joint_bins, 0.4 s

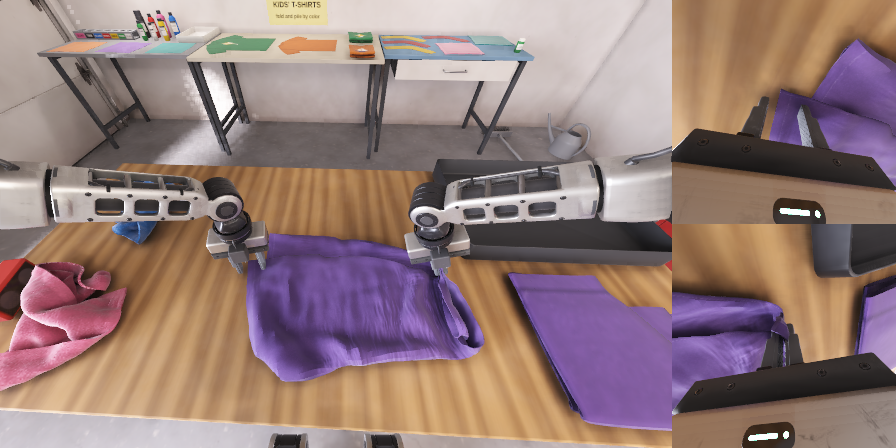R joints 85 35 -117 98 73 -82 -109, 420 -234 34, -1 -37 -93, -3 -93 37, 5. L joints 84 40 -116 94 83 -61 69, 439 199 16, 0 0 -100, 21 -98 0, 42. Torso joints 448. Base. Head 0 48. Camera 119 0 519, 67 0 -74, 0 -100 0

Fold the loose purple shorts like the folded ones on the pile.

128 128 128 128 128 128 128 10 127 128 128 128 128 129 128 85 128 128 128 128 128 128
